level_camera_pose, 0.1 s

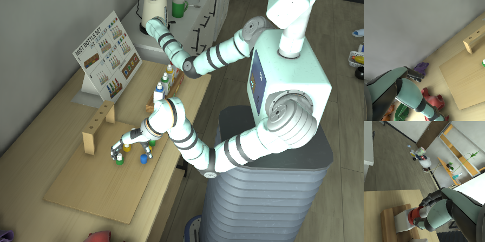R 37 990 1581, 0 100 0, 95 0 30, 22, tips 13 21 104, 20 55 105, 5 57 105. L -81 822 774, 0 100 0, 100 0 2, 81, tips 13 10 103, 18 -89 104, 3 -89 105. Base. Camera 1926, 5 66 75, 100 -7 0
R509747645500600500595500530022t500500500i500500500m500500500 L480706444500600500600500502081t500500500i500500500m500500500 B500500500

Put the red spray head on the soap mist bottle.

R509747645500600500593500536008t500504499i500499499m500499500
